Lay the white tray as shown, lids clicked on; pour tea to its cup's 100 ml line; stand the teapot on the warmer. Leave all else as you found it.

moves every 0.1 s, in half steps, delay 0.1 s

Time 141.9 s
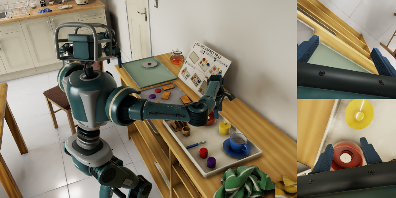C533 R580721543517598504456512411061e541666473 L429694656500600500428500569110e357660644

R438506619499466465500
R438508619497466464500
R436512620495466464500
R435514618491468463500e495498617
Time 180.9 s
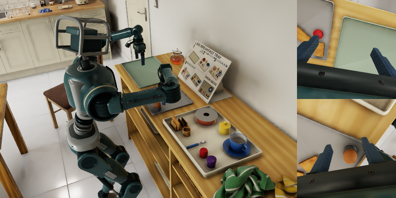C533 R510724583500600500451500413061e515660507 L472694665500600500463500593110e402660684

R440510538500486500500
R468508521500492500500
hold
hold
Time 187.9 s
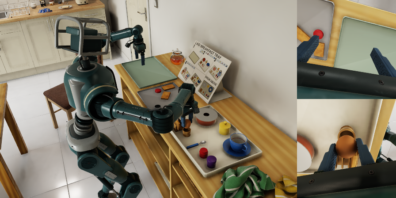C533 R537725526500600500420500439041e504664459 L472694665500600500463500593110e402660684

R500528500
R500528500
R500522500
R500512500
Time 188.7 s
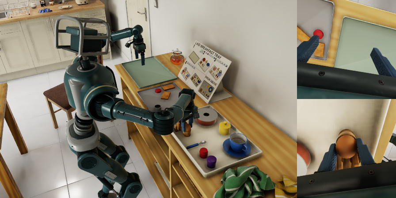C533 R537733526500600500420500439041e504666460 L472694665500600500463500593110e402660684

hold
hold
hold
hold
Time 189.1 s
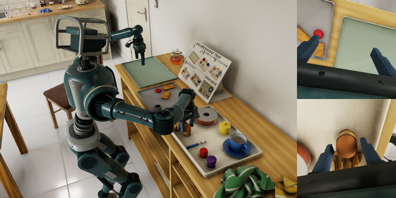C533 R537733526500600500420500439057e504666460 L472694665500600500463500593110e402660684

hold
R500486500
R500470500e497482497
R500454500
R502446510504502499540
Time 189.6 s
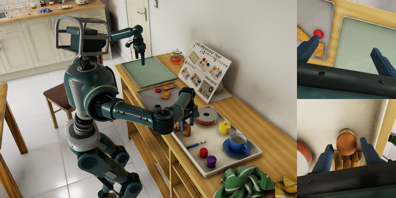C533 R537731526500600500420500439057e504665460 L472694665500600500463500593110e402660684

R512450555516514500500
R522460604529528501500
R529474631536534503500
R531486637538534505500
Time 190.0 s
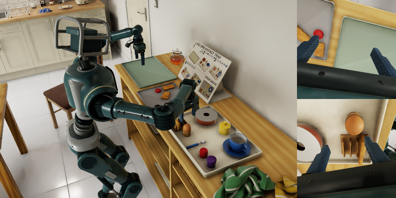C533 R539720537500599511415506448077e506662464 L472694665500600500463500593110e402660684

R529498637537534509500
R529508637537532509500e526522570
R530520635538532511500e525530572
R530530633538530513500e519538576
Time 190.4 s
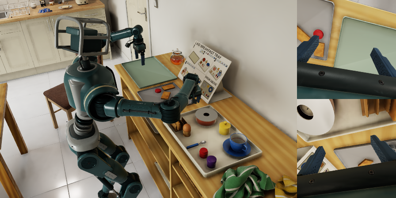C533 R545719566501593537404512473097e513666479 L472694665500600500463500593110e402660684

R529542629537528515500e511550574
R528548619535526514500
R522544595530522511500
R515538566521516509500
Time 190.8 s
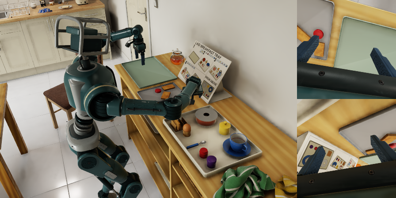C533 R551725590501582557400506494097e515675495 L472694665500600500463500593110e402659684

R511520534512510505500
R505508511
R500502500502500500500
hold
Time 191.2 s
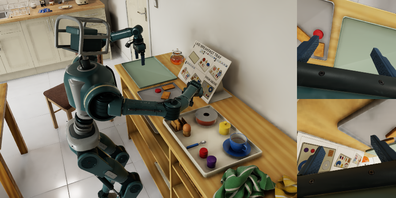C533 R554731603503575567400500504097e515681502 L472694665500600500463500593110e402660684

hold
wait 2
B500499504
B499496515
B498492531
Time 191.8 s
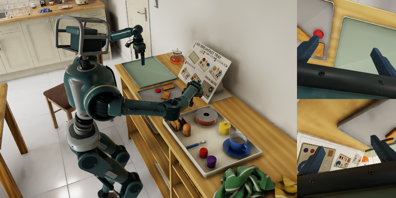C533 R553732603503574567400500504097e515681502 L472694665500600500462500593110e401660684

B497488547
B497485559
B497482566
B496481569
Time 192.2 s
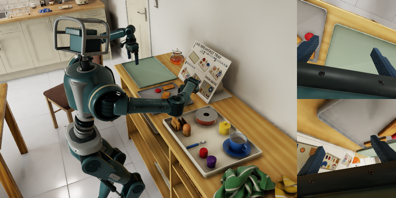C533 R546732616494574567400500491097e521681511 L457694668500600500451500587110e385660677

B496481569
B497483564
B497486555
B498490542
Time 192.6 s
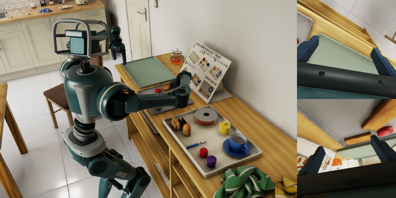C533 R533732633482574565404500473097e528681527 L437694668500600500436500577110e362660663

B499493526
hold
hold
hold
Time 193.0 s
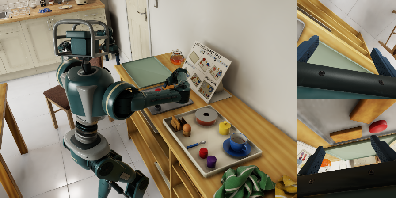C533 R524732643475574562407500463097e530681535 L424694667500600500428500569110e353660655

hold
R500500500
hold
hold
R499502504
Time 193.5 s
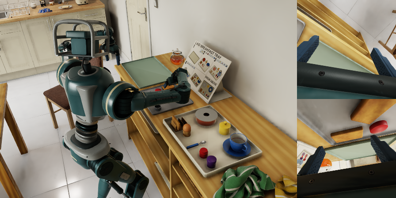C533 R525732643476574562407500463097e530681535 L425694667500600500428500570110e353660656

R489508523
R480516544
R477520555
R480520551
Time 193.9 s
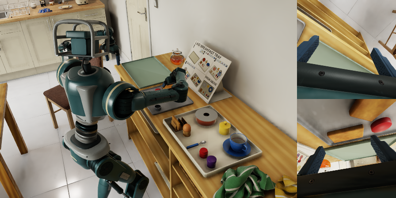C533 R522734649475574562407500463097e527682540 L425694667500600500428500570110e353660656

R487524530
R496530509
R502530500
R502524500
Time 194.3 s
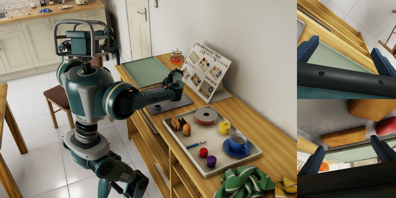C533 R520739654475574562407500463097e522685547 L425694667500600500428500570110e353660656

R500516500
hold
R500500500
R500500500500500500497
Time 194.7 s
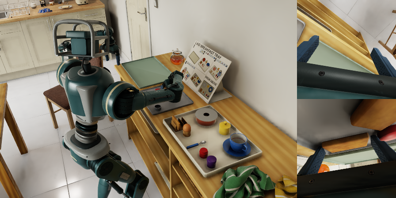C533 R520742654475574562407500463097e521687547 L425694667500600500428500570110e353660656

hold
R500500500500500500497
hold
R500500500500500500497
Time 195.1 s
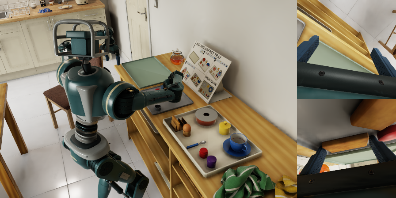C533 R520742654475574562407500463091e521687547 L425694667500600500428500570110e353660656

hold
R500500500500500500497
hold
R500500500500500500497
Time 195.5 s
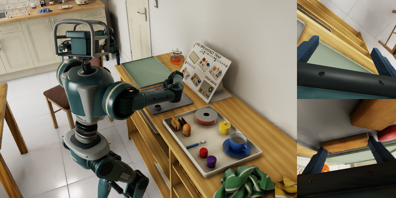C533 R520742654475574562407500463085e521687547 L425694667500600500428500570110e353660656

hold
hold
hold
R500488500500500500497
R500476498500496498496
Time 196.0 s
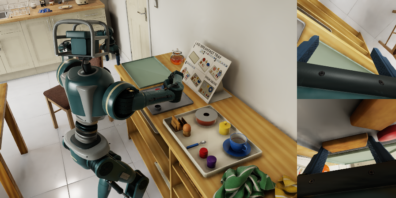C533 R520742654475574562407500463082e521687547 L425694667500600500428500570110e353660656

R500470494503480489508
R500470485505462478500
R501468481506452474500
R498468478505450472500
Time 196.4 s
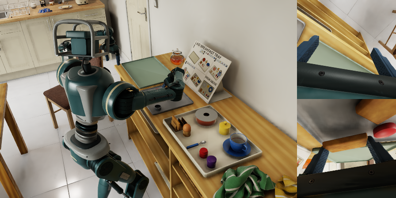C533 R520736652472576559416511446081e522685547 L425694667500600500428500570110e353660656

R499472473508448473500
R502472468510448473500
R503474462510448475500
R502474458511446477500
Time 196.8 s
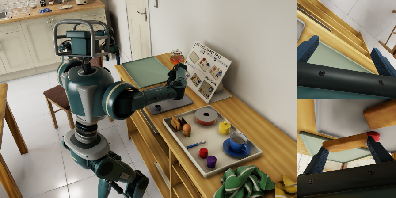C533 R520730647466578553442526423081e524682545 L425694667500600500428500570110e353660656

R503478456511446479500
R505478453511446479500
R504480450513446478500
R503480446513446480500
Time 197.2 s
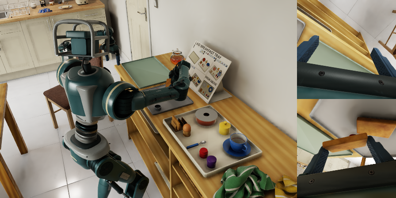C533 R521724636459580543486541410081e528680540 L425694667500600500428500570110e353660656

R504482443514446482500
R506484441516446483500
R505486439517446485500
R506488436517444487500
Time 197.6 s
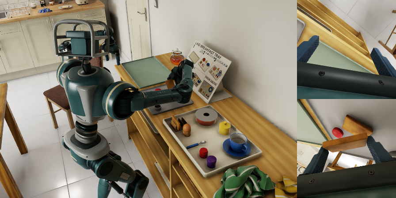C533 R522721624454581535527551418081e531679532 L425694667500600500428500570110e353660656

R506488436517444487500
R506488434517446487500
R506488434518446489500
R507492432520444491500
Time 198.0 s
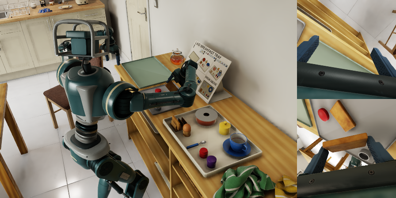C533 R523718612449582528557556440081e534679524 L425694667500600500428500570110e353660656

R507494432521444493500
R505494433521446495500
R505494433521446495500
R507494432521446495500
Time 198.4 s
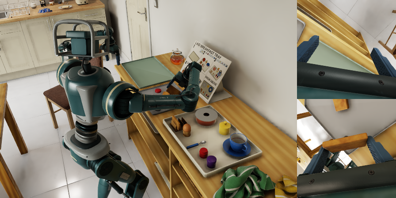C533 R525716595444581517579559482081e536679515 L425694667500600500428500570110e353660656

R508496434522446498500
R506496434523446500500
R506496436525446500500
R507498438525446500500
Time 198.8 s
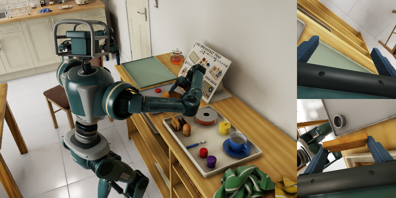C533 R526715581440579508578557524081e537680507 L425694667500600500428500570110e353660656

R506500441525446502500
R506500441526446504500
R505500445526446506500
R505500447527448508500e500490475
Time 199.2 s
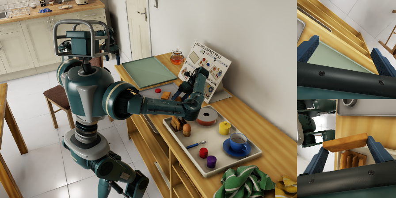C533 R527715570437578500563551558081e537681500 L425694667500600500428500570110e353660656

R506502449527448510500e500486475
R506502451527448510500e501482479
R506504457527450510500e499486482
R505504462530450511500e501484487
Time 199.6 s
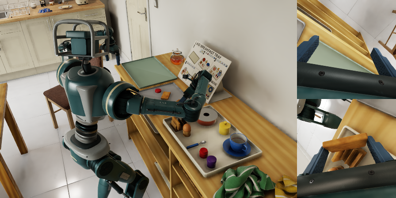C533 R529715558433574489527538588081e537679495 L425694667500600500428500570110e353660656

R503504464530450513500e502480491
R502504468528450513500e500476494
R502504475529450515500e503478505
R503504479527452518500e501482506
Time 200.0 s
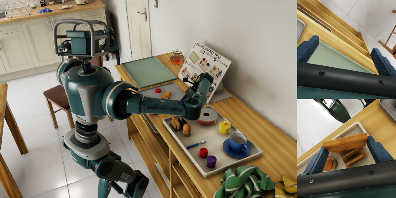C533 R529716551432571481495521598081e537675493 L425694667500600500428500570110e353659656

R502504483522462515500e501486506
R501502489519472510500e501486504
R501502496512484505500e500492502
hold
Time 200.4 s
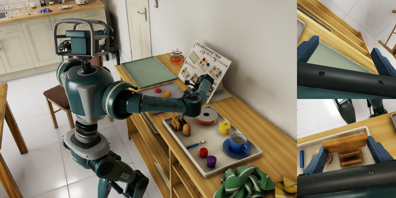C533 R530717547431567473466502594081e537672494 L425694667500600500428500570110e353659656

R500500500
hold
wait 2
R500502500
hold
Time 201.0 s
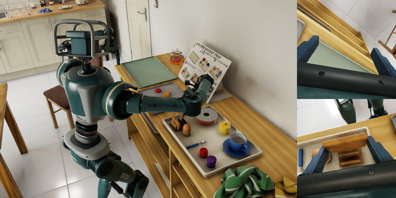C533 R530717547431567473463500593081e538671494 L425694667500600500428500570110e353660656

hold
hold
R499528494
R498558490500498500500
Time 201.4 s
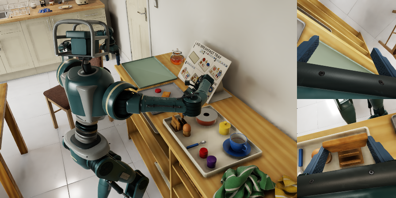C533 R530717547431567473463500593081e537671494 L425694667500600500428500570110e353660656

R498570490
R500566498
R500552500
R500536500
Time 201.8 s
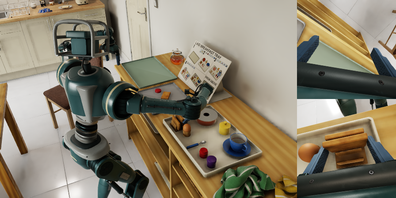C533 R529731546431567472462500593081e537676495 L425694667500600500428500570110e353660656

R500518500
R500506500
hold
hold
R500500500500500500516
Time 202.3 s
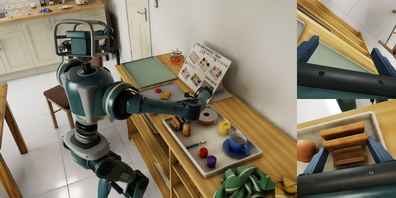C533 R529735546431567472463500593081e537678496 L425694667500600500428500570110e353660656

hold
hold
hold
hold
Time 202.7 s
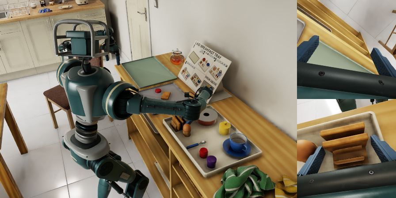C533 R529735546431567472463500593097e537678496 L425694667500600500428500570110e353660656

hold
R500498500
R500486500
R500472500e501484496
R500458500e503476495
R496446499497502497497
